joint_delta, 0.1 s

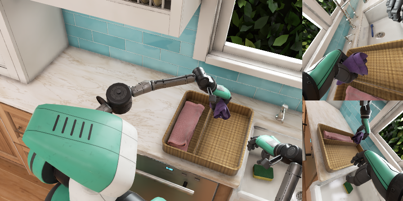R joints 63 53 -26 81 96 -87 -43, 563 -304 1063, 9 15 -99, 49 86 17, 44, tips 15 17 124, 21 77 125, 4 76 126, -12 77 121, -27 78 109. L joints 109 -1 -100 37 108 -54 -3, 683 -75 1061, 3 -2 -100, -77 64 -3, 9, tips 14 -26 125, 21 -50 126, 4 -50 125, -13 -49 122, -27 -49 109. Torso joints 253. Base. Camera -210 -392 2030, 55 43 -72, 64 -77 2

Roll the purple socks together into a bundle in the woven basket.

R505495496500495500504500t500500500i500501500m500500500l500500500 L498505502500502501495491t503476493i499512495m501505498r501502500l500499500 B491479473
